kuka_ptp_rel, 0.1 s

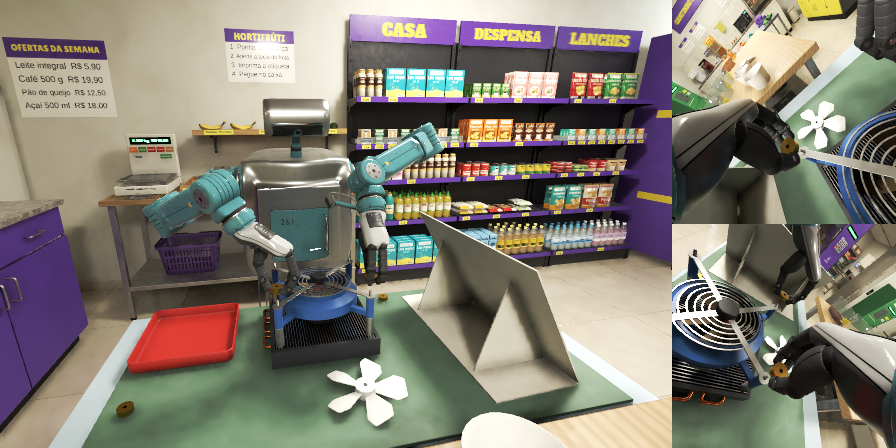R joints 94 25 -60 69 89 -79 -28, 627 -102 976, 0 -1 -100, 38 93 -1, 19, tips 15 30 124, 25 63 125, 6 65 125. L joints 132 23 -119 92 80 -58 74, 625 102 977, 0 0 -100, -100 0 0, 19, tips 15 -29 124, 25 -64 125, 6 -63 125. Torso joints 211. Base. Camera 1263 -113 1291, -94 20 -28, 21 98 -1

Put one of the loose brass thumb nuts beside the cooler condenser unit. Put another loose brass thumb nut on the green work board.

R: PTP_REL {A1 0.08, A2 0.77, A3 0.08, A4 0.19, A5 -0.65, A6 0.26, A7 1.33}
R: GRIP(4.0)
L: PTP_REL {A1 1.10, A2 2.44, A3 -0.23, A4 3.60, A5 -0.85, A6 -0.46, A7 1.08}
L: GRIP(4.2)
